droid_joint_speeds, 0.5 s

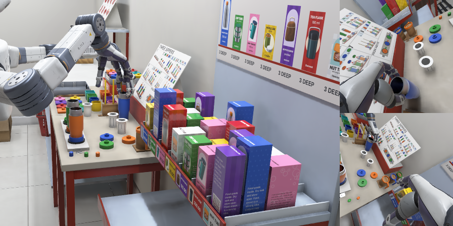R joints 102 68 -68 115 99 -82 15, 473 -250 1165, 0 0 -100, 82 57 0, 96, tips 15 -12 123, 21 106 124, 4 106 125, -13 107 122, -28 104 102. L joints 83 51 -77 77 106 -66 -39, 634 263 982, 0 0 -100, -49 87 0, 48, tips 15 -15 124, 24 -77 125, 6 -77 125, -10 -40 66, -22 -39 60. Torso joints 670. Base. Camera 228 -1577 1471, 32 90 -29, 95 -32 5

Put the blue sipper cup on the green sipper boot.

[0.00, 0.00, 0.00, 0.00, 0.00, 0.00, 0.00, 0.00, 0.000, 0.000, 0.000, 0.000, 0.000, 0.000, 0.000, 0.000, 0.000, 0.000, 0.000, 0.000, 0.000, 0.000, 0.000, 0.00, 0.00, 0.00, 0.00, 0.00, 0.00, 0.00, 0.70, 0.006, -0.055, -0.016, -0.004, 0.023, -0.005, 0.000, 0.024, -0.008, 0.000, 0.000, -0.006, 0.002, 0.000, -0.006, 0.000, 0.000, 0.000, 0.000]
